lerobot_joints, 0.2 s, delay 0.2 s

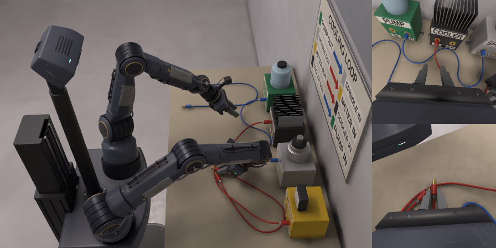R joints -28 75 -15 49 25 96 41, 467 88 24, -62 25 -74, 37 93 0, 15. L joints -48 28 -68 113 -129 -14 -52, 534 301 136, 64 9 -76, 13 -99 0, 32. Torso joints 487. Base. Camera 405 -969 1386, -4 69 -72, 100 -1 -6
{"right_j1.pos": -28.1, "right_j2.pos": 74.8, "right_j3.pos": -15.4, "right_j4.pos": 49.3, "right_j5.pos": 25.4, "right_j6.pos": 95.6, "right_j7.pos": 41.3, "right_grip.pos": 13, "left_j1.pos": -48.0, "left_j2.pos": 28.5, "left_j3.pos": -68.4, "left_j4.pos": 113.2, "left_j5.pos": -128.5, "left_j6.pos": -13.9, "left_j7.pos": -52.3, "left_grip.pos": 29, "t1.pos": 487.4, "forward.pos": 0.0, "left.pos": 0.0, "turn_left.pos": 0.0}

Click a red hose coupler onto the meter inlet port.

{"right_j1.pos": -26.7, "right_j2.pos": 67.2, "right_j3.pos": -16.3, "right_j4.pos": 55.5, "right_j5.pos": 29.3, "right_j6.pos": 91.5, "right_j7.pos": 48.3, "right_grip.pos": 0, "left_j1.pos": -48.0, "left_j2.pos": 28.5, "left_j3.pos": -68.4, "left_j4.pos": 113.2, "left_j5.pos": -128.5, "left_j6.pos": -13.9, "left_j7.pos": -52.3, "left_grip.pos": 29, "t1.pos": 487.5, "forward.pos": -0.1, "left.pos": 0.0, "turn_left.pos": 0.0}
